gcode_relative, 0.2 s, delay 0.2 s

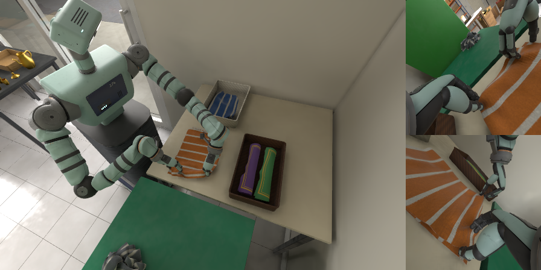R 482 -44 23, 5 1 -100, 98 21 5, 42, tips 13 12 104, 17 66 105, 3 67 105. L 636 22 48, 1 -3 -100, -21 98 -3, 0, tips 13 -31 106, 17 -43 106, 5 -43 107. Base. Camera 880 -287 838, -39 47 -79, 82 56 -7

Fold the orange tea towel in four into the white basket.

T1 G91 G1 X-0.4 Y0.2 Z-4.6 A0.0 B0.0 C0.0 S41.0
